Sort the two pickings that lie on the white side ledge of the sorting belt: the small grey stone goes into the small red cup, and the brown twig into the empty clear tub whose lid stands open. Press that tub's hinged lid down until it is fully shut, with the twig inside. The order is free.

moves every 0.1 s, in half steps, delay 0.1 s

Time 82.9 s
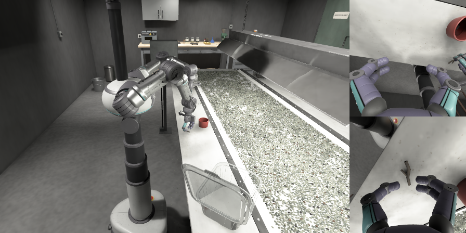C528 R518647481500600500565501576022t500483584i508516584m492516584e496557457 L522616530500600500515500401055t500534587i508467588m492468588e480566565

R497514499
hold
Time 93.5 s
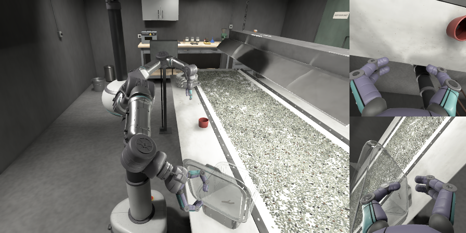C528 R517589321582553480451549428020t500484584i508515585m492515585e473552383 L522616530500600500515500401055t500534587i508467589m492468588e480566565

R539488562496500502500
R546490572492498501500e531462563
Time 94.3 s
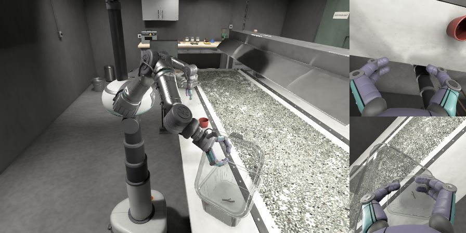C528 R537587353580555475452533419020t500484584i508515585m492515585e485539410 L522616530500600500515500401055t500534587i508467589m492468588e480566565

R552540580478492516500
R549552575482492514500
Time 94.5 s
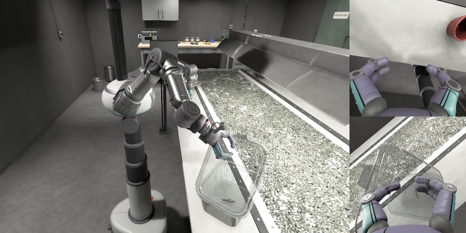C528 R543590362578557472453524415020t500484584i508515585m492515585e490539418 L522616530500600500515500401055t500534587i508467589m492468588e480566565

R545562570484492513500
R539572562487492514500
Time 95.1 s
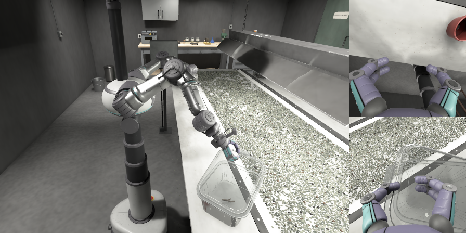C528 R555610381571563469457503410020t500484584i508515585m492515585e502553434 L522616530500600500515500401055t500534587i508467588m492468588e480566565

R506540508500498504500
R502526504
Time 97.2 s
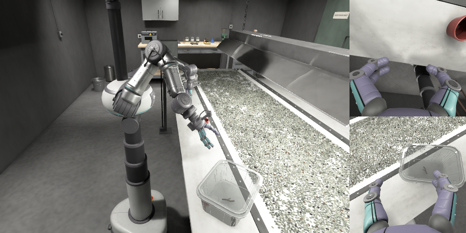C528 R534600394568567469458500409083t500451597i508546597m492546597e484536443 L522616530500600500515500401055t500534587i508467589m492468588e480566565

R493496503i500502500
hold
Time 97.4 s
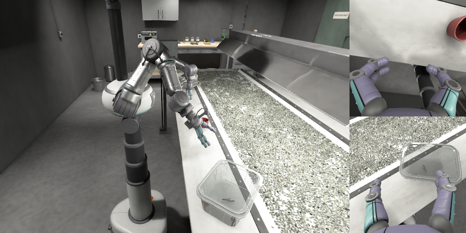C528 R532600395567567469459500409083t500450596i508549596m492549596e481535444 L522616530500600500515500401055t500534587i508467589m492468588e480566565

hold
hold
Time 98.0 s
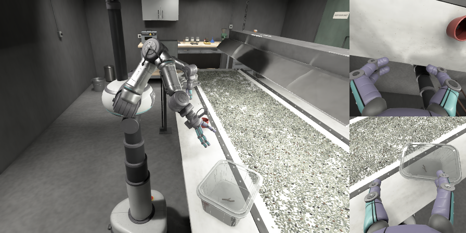C528 R532600395567567469458500409083t500450596i508549597m492549596e481535444 L522616530500600500515500401055t500534587i508467588m492468588e480566565

hold
hold
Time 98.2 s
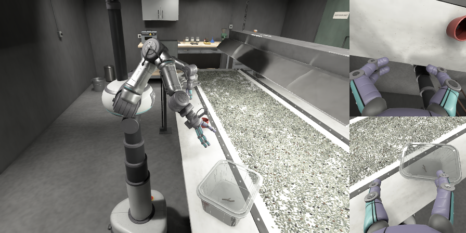C528 R532600395567567469458500409083t500450596i508549597m492549596e481535444 L522616530500600500515500401055t500534587i508467588m492468588e480566565

done
